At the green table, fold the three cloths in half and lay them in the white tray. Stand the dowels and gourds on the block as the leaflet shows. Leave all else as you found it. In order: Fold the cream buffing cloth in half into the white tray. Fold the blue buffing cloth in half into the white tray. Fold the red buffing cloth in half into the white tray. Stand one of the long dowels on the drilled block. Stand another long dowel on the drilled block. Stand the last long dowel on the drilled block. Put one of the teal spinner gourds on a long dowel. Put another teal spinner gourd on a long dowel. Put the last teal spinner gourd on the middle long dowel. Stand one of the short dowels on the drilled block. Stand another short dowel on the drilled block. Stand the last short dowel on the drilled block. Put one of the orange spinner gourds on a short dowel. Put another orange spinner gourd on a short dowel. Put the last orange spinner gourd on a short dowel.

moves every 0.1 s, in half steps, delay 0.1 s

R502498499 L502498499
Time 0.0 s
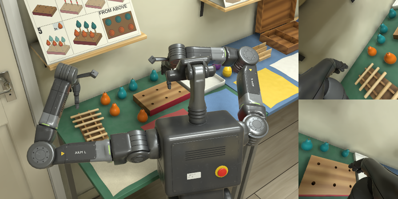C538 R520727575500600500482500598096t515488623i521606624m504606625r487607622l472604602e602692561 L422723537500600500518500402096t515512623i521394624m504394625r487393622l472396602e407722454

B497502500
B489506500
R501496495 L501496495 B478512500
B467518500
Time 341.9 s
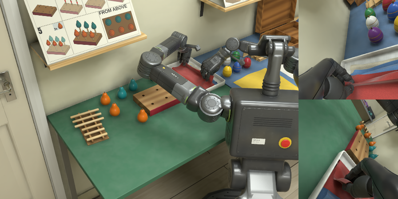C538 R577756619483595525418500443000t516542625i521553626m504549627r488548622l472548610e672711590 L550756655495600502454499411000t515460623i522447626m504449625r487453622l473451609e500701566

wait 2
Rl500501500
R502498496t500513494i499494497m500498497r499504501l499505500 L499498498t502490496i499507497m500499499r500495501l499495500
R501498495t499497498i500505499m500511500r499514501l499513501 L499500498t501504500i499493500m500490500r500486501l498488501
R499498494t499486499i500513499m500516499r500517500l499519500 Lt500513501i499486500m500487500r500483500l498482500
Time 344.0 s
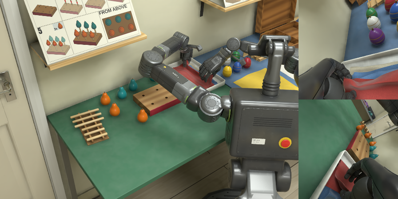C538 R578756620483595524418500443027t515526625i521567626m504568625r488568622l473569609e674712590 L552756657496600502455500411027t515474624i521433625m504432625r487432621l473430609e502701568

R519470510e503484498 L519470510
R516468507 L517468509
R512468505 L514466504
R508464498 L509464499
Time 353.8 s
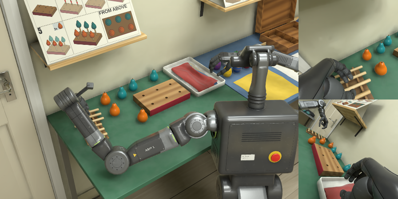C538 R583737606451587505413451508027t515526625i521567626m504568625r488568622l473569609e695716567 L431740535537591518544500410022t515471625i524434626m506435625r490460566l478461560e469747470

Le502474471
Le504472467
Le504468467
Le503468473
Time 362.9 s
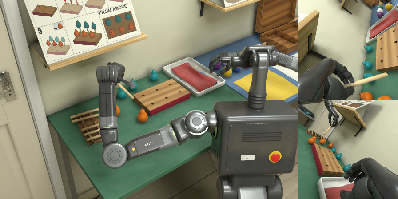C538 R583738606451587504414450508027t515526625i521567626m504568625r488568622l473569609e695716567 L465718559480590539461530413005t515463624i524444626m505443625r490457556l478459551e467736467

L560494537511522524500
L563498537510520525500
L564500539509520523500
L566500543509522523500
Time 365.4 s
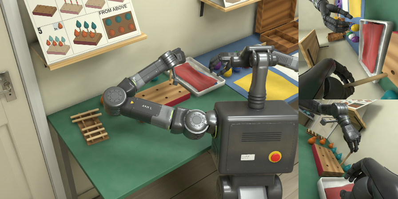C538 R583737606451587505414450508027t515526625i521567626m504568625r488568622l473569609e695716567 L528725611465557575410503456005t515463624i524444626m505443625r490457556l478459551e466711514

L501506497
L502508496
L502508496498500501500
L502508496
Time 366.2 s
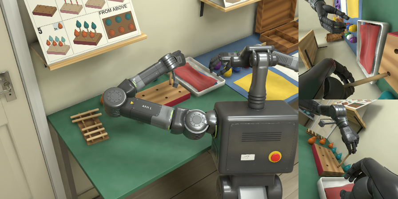C538 R583737606451587505414450508027t515526625i521567626m504568625r488568622l473569609e695716567 L528728610465557574410502456005t515463624i524444626m505443625r490457556l478459551e465712514

hold
hold
L502502499
L502506499
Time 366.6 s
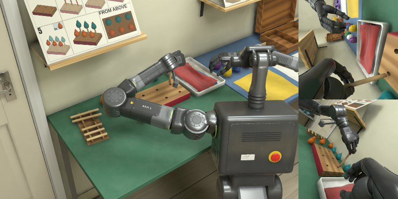C538 R583737606451587505414450508027t515526625i521567626m504568625r488568622l473569609e695716567 L528728610465557574410502456005t515463624i523444626m506443625r490457556l478459551e465712514

L502508499
L501508497
L501508497
L502508496
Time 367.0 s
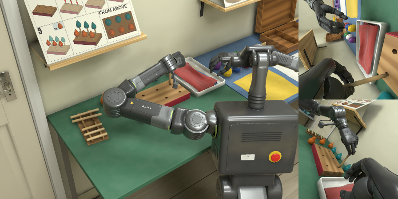C538 R583737606451587505414450508027t515526625i521567626m504568625r488568622l473569609e695716567 L528730610465557574410502456005t515463624i522444626m506443625r490457556l478459551e465712514

L502512499
L502514499
L500518500
L499520498t508473488i498515493
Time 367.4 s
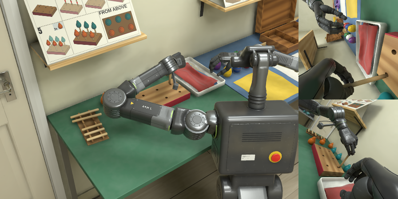C538 R583737606450587505414450508027t515526625i521567626m504568625r488568622l473569609e695716567 L528731610465556575410503456004t513463624i522444625m506443625r490457556l478459551e465713514

L497518499
Lt504480490i499509496m500508496
L502496496t504481491
Lt500503503i502500502m500500503r501503511l501502509
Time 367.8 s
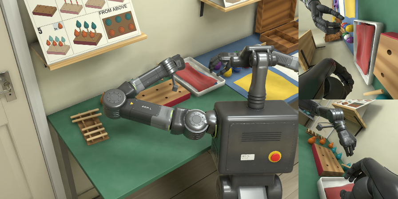C538 R583738607451587504414450508027t515526625i521567626m504568625r488568622l473569609e695716567 L527734610465557574410502456000t515455621i522449624m506448622r490457556l478459551e465713513

Lt500503503
Lt500502502m500500502r500502509
Lt501490496i499506497m500505497r500500501l500500501
Lt501490497i498505498m500504498r500500498l501500498
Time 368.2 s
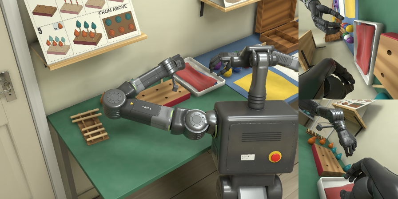C538 R583737606451587505414450508027t515526625i521567626m504568625r488568622l473569609e695716567 L528734610465557574410502456000t515458624i524448626m506448626r490460566l479461559e465713513

Lt501494498i499500500r500500498
Lt500510503i500484504m498510489r500500498
Lt499529504i498465503m498514472r499500500
Lt497542502i495458500m499510457r500500501l500500501
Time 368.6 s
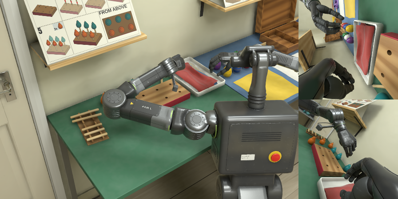C538 R583737606451587505414450508027t515526625i521567626m504568625r488568622l473569609e695716567 L528734610465557574410502456000t516461625i524441628m507453620r490460564l479461558e465713513

Lt499545497i493463496m500500462r500500502l500500502
Lt501532495i494476495m501494477
Li496488496m501497492l500500501
Lm501499497
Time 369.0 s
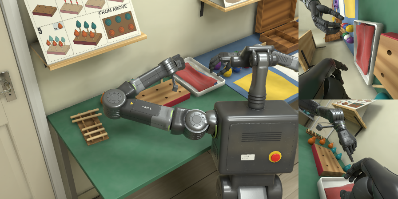C538 R583737606451587505414450508027t515526625i521567626m504568625r488568622l473569609e695716567 L528734610465557574410502456067t515508624i517396625m505457576r490460566l479461559e465713513

hold
hold
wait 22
L499498503496504500500t500494501i500501500
L496498505490508499500t500488501i500506500
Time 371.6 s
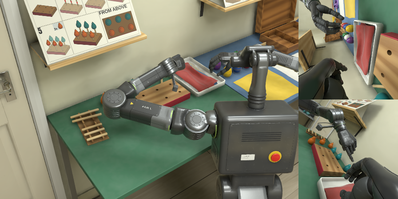C538 R583737606451587505414450508027t515526625i521567626m504568625r488568622l473569609e695716567 L528734610465557574410502456070t515512623i515399625m506457574r490460566l479461559e465713513

L492498509485510497500t500484501i500510500
L489500513482512497500t500487500
L487502514480514498500t500487500i500509499
L487502514479514496500t500486500i500511500
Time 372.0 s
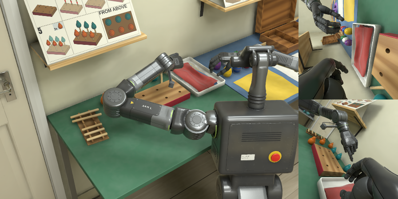C538 R583737606451587505414450508027t515526625i521567626m504568625r488568622l473569609e695716567 L526734612471565570408500462049t515497624i515409626m506457574r490460566l479461559e465712514

L487502514479514496500t500486500i500512500
L488504516479514496500t500489500i500513500
L488506516479516496500t500491500i500512500
L488506516480516498500t500492500i500512500
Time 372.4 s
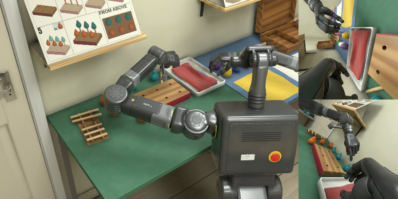C538 R583737606451587505414450508027t515526625i521567626m504568625r488568622l473569609e695716567 L523736615480576562404497472027t515482624i515422625m506457574r490460566l479461559e467710518

L486506515480514498500t500492500i500507500
L486508515480514498500t500498500i500505500
L487510517481514495500t500497500i500503500e515486535
L487510517481514495500t500498499i500504499e519484537
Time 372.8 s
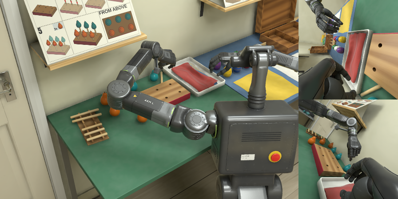C538 R583737606451587505414450508027t515526625i521567626m504568625r488568622l473569609e695716567 L521739619488584552402496483013t515473624i516433625m506457574r490460566l479461559e469709524

L487512517480514498500t501488497i501512497m500500498r500499499l500500499e522484538
L487516517480514498500t500499500i500502500m500499500r500500501l500500501
L485516518480514498500t500491498i501509498m500500499r500500499l500500499
L487516517480514498500t499504502i499494502m500500501r500500501l500500501
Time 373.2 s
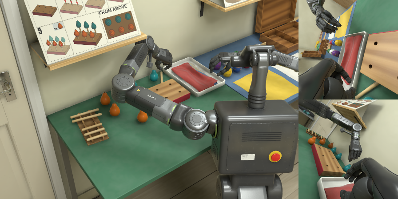C538 R583737606451587505414450508027t515526625i521567626m504568625r488568622l473569609e695716567 L518742622495591541400498494002t516466623i516441624m506457573r490460565l479461559e473706531

L489510513485510497500m500500501
L493508508490508499500
L497502502496504500500
Lt500501500
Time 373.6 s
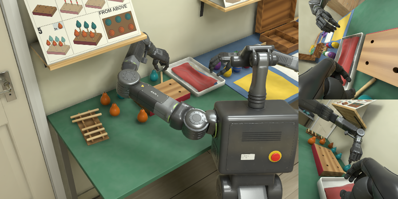C538 R583737606451587504414450508027t515526625i521567626m504568625r488568622l473569609e695716567 L515745625500595530400500502008t515470625i515436626m506456574r490460566l479461560e478706539

hold
hold
L504504500500500500500
L506512499499500498500
L509522499
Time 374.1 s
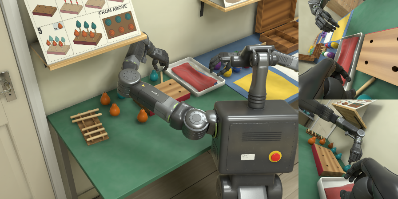C538 R583737606451587505414450508027t515526625i521567626m504568625r488568622l473569609e695716567 L515746625501596530400500503009t515470624i515436626m506456574r490460566l479461560e478707540

L509526499501500497500
L508530498501500497500e500502500
L505530497
L503528498501500497500
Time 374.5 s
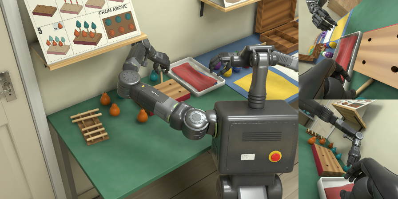C538 R583737606451587505414450508027t515526625i521567626m504568625r488568622l473569609e695716567 L516752625502596529400502503009t515470624i515436626m506456574r490460566l479461560e478708540

L503530498
L502530499
L502530499
L502530496
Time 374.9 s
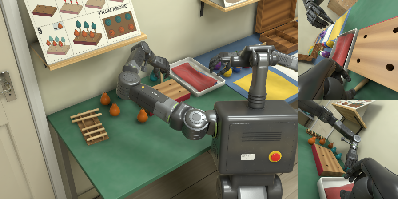C538 R583737606451587505414450508027t515526625i521567626m504568625r488568622l473569609e695716567 L517758625504596529400503503009t515470624i515436626m506456574r490460566l479461560e478710540

L502528496e503500505
L501522497
L502514499
hold
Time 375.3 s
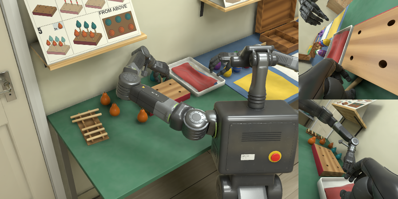C538 R583737606451587504414450508027t515526625i521567626m504568625r488568622l473569609e695716567 L517765625504596529400503503009t515470624i515436626m506456574r490460566l479461560e478711540

hold
hold
Lt500497500i500504500
Lt501495500i501506500
Li501507500
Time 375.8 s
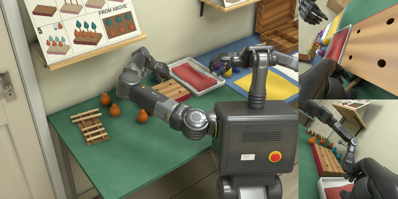C538 R583737606451587505414450508027t515526625i521567626m504568625r488568622l473569609e695716567 L517765625504596529400503503009t514470624i515436626m506456574r490460566l479461560e478711540

L502502499t501494500i501507500
Lt500493500i500506500
L503502498t500493499i500507499
Lt500495499i500504499
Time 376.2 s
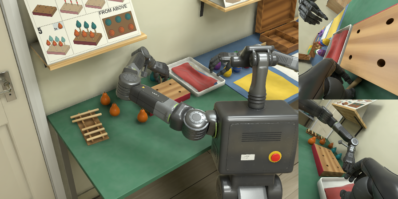C538 R583737606451587505414450508027t515526625i521567626m504568625r488568622l473569609e695716567 L517765625503595530400503503003t515468625i516444626m506456574r490460566l479461560e478711540

Lt501491497i501507497m500500499r500500499l500500499
Lt502487496i502511496m500500497r500500497l500500497
Lt502484495i502513495l501500497
Lm500500497r500500497
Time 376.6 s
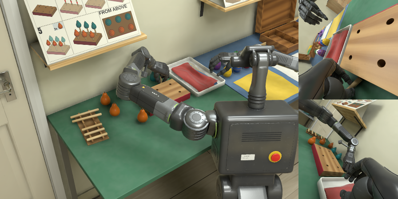C538 R583737606451587504414450508027t515526625i521567626m504568625r488568622l473569609e695716567 L517765625503595529400503503001t514467625i516446626m506456573r490460565l478461559e478711540

Lm500500497r500500497l501499497
Lm500500497
Lm500500497r500500497
Lm500500497r500500497l500500498
hold
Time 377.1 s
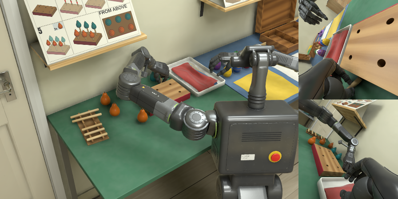C538 R583737606451587505414450508027t515526625i521567626m504568625r488568622l473569609e695716567 L517765625503595530400503503001t514467625i516446626m506456568r490460560l479460555e478711540

Lm500500497r500499497l500500498
hold
Lm500500497l500499498
hold
Lt503485496m500499498r499499499
L503500498
L503496498
L503490498
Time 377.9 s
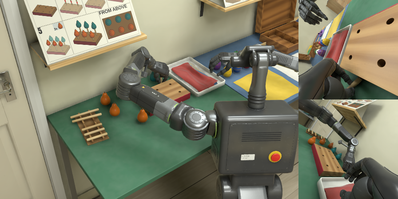C538 R583737606451587505414450508027t515526625i521567626m504568625r488568622l473569609e695716567 L517765625503595530400503503001t514466625i516446626m507455563r490458556l478459551e478711540

L502486499
L502484499t502490497i502509497r500499499l500499500
L501484497t501493498i501506498m500500501r500499500
L501488497m500501502r500500501l500500501
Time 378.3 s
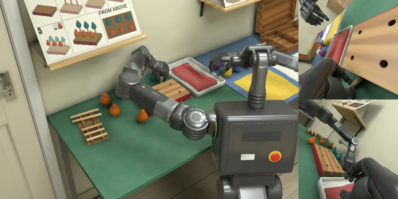C538 R583737606450587505414450508027t515526625i521567626m504568625r488568622l473569609e695716567 L517764625504596529400503503001t515466625i516446626m507455563r490458556l478459551e478710540

L501492497m500501503r500500502l501501502
Lt500494498i500505498r500501502
Lt500495499i501504499
Lt500494498i501505498
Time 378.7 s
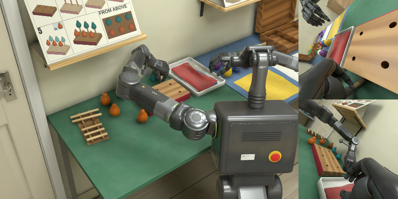C538 R583737606451587505414450508027t515526625i521567626m504568625r488568622l473569609e695716567 L517762625504596529400503503000t515461624i517450625m507456566r490458558l479459553e478710540

L502496499t500500501i500499501m500500509r500501508l500502507
L502484499t500497501i500500501
L503470498
L503460498t500497499i500503499r500500502
L502460496t500494498i500505498m500500499r500500499l501500499
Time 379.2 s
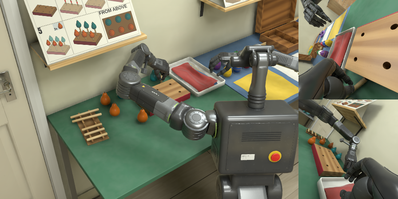C538 R583737606451587505414450508027t515526625i521567626m504568625r488568622l473569609e695716567 L517760625504596529400503503000t515461625i517448626m507456574r490460566l478461560e478709539

L501470497t500495498i500503499m500500498r500500498l501500498
L502484499t500495499i500501500
Lt501496499i500499500r500501500l500499500
Lt500494499i500501500m500500501r500500501l500500501
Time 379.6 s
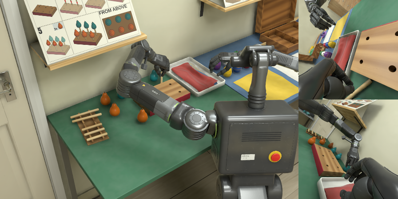C538 R583737606450587505414450508027t515526625i521567626m504568625r488568622l473569609e695716567 L517754625504596529400503503000t515461625i517450625m507456573r490460564l479461558e478707539

Lt501493498i501505498m500501500r500499500l500499500
Lt500498500i500499501r500499499l500500499
Lt500516502i498480503l500500499
Lt499532502i498465502m500500501r500501501l500501500
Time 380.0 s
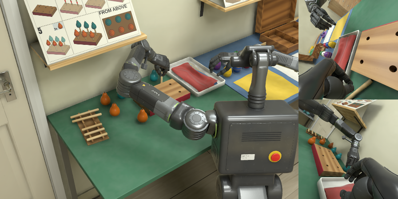C538 R583737606451587505414450508027t515526625i521567626m504568625r488568622l473569609e695716567 L517754625504596529400503503000t515459625i517448626m507457573r490459565l479460558e478707539

Lt501541501i499455499l500500501
Lt501540496
Li501479495r500500501l501500501
hold
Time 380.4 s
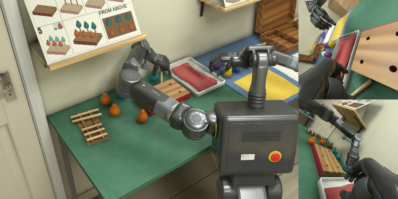C538 R583737606451587505414450508027t515526625i521567626m504568625r488568622l473569609e695716567 L517754625504596529400503503054t515499626i515404627m507457574r490460565l478461559e478707539

Li500493498
hold
hold
Lt500492502i500503501
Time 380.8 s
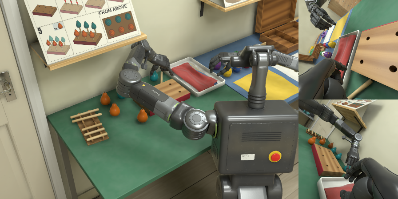C538 R583737606451587505414450508027t515526625i521567626m504568625r488568622l473569609e695716567 L517754625504596529400503503070t515512623i515396624m507457574r490460566l479461559e478707539

Lt500487501i500510501
Lt500485500i500512501
Lt500488495i500512498
Lt500489488i500511490
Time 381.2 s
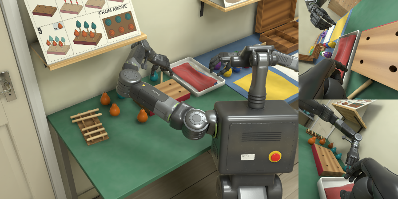C538 R583737606451587505414450508027t515526625i521567626m504568625r488568622l473569609e695716567 L517754625504596529400503503054t515500624i515405626m507457574r490460566l479461559e478707539

Lt500488484i500513483
Lt501490487i501511485
Lt501488492i501510491
Lt501490497i501510498
